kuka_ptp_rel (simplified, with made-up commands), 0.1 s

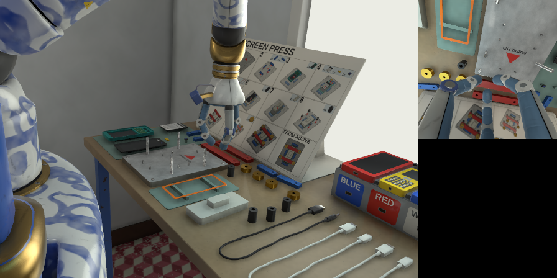R joints -83 -55 -126 97 -52 57 -21, 299 -429 59, -1 0 -100, 100 -4 -1, 24, tips 0 -20 147, 17 10 147, -17 10 146. Torso joints 526. Base. Camera -441 -117 359, 88 -33 -35, -33 -94 6

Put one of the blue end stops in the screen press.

PTP_REL {A1 0.22, A2 -0.60, A3 -0.14, A4 -0.95, A5 0.00, A6 0.34, A7 8.52}
GRIP(23.8)
